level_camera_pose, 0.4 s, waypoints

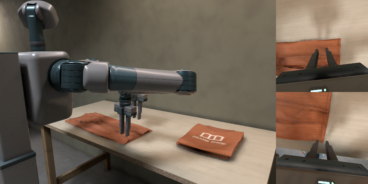R -87 436 1046, -6 100 5, 75 8 -65, 30. L -21 415 1265, -6 100 4, 80 7 -59, 31. Base. Camera 503, -1 19 98, 100 3 0
R478609512494600505575508435030 L495604566494600504580507441031 B500500500

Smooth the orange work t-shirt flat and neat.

R477610511493600506574510434030 L515610555493600506575510434028
